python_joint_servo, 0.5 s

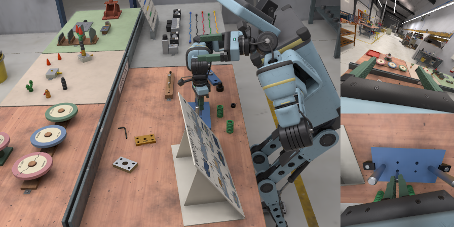R joints 116 -4 -83 87 -94 97 76, 423 109 93, -1 0 -100, 26 -97 0, 9. L joints 73 80 23 129 77 -76 -137, 413 410 512, 99 -11 -7, -10 -98 16, 110. Torso joints 373. Base. Camera 432 1586 1013, 8 -84 -54, -100 -5 -7
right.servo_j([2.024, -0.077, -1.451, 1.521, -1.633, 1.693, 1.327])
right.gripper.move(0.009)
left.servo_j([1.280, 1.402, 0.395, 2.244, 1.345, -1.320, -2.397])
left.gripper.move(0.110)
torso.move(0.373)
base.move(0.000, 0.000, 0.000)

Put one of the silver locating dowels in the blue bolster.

right.servo_j([2.008, -0.072, -1.466, 1.523, -1.650, 1.677, 1.322])
right.gripper.move(0.000)
